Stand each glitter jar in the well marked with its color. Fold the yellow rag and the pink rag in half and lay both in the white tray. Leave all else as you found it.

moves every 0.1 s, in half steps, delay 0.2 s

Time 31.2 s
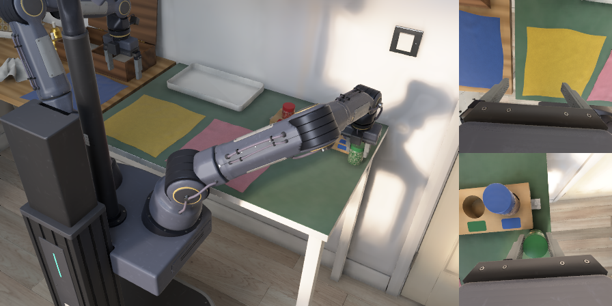C538 R602719533513597523587500450043e548644459 L413686593500600500587500451110e368607532

R498496499500500500493
R498482499500500500504
R498464499e496494498
R498446499e494488499
R498442499e490484502
R496448500e489484504
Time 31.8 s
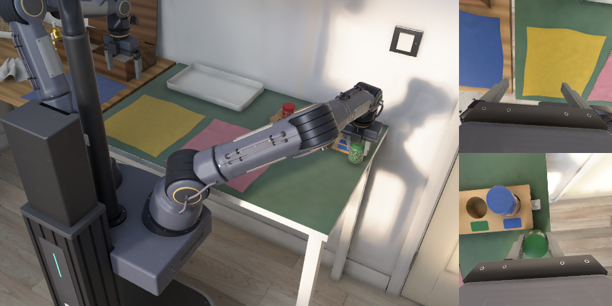C538 R601714533513597523587500450043e547642458 L413686594500600500587500451110e368607532

R496462498e494490504
R498478499
hold
hold
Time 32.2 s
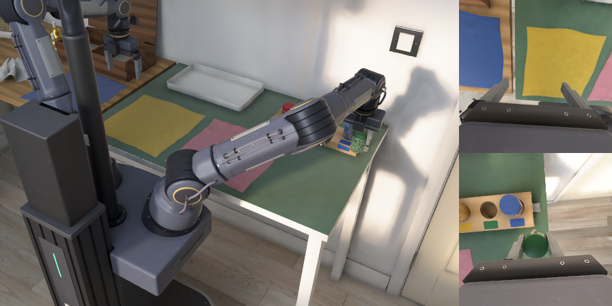C538 R601705533513597522587500450043e545640459 L413686594500600500587500451110e368607532

hold
R488486517
R479472537
R468456560
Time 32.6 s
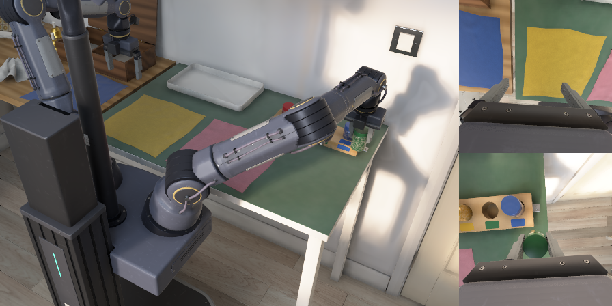C538 R601704534513597523587500450043e545640459 L413686593500600500587500451110e368607532

R461450577
R453456589
R451470594
R453492589e503516565
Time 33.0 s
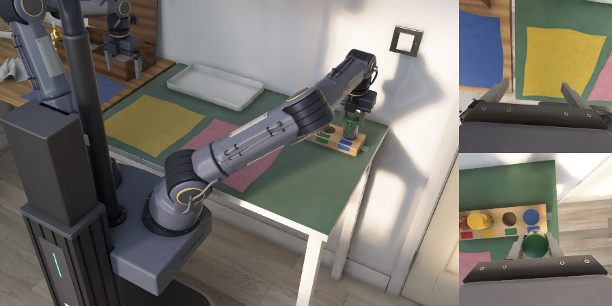C538 R594696549513597522587500450043e544638469 L413686594500600500587500451110e368607532

R458512578
R472540553
R485558528
R495564506
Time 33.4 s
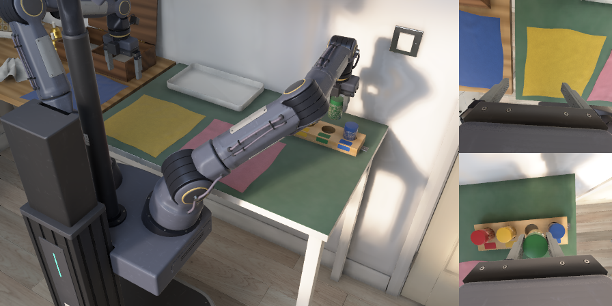C538 R586698565513597522587500450043e544641481 L413686594500600500587500451110e368607532

R498558499
R499550497
R499540497
R499534497
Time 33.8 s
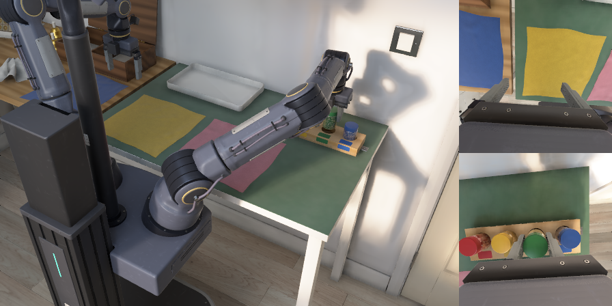C538 R585711566513597522587500450043e546645481 L413686593500600500587500451110e368607532

R498528499
R498516499
R498504499
hold
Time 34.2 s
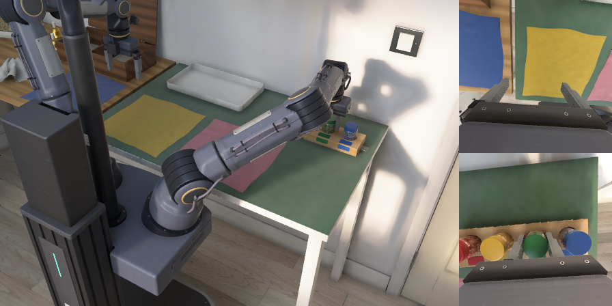C538 R585717566513597522587500450043e547647481 L413686594500600500587500451110e368607532

hold
R498500499500500500513 L498502499500508500460
R498496499e504506500 L498506499500516500460
R498476499e501500498 L498512499501526498460
R499450497 L498514499501532498500
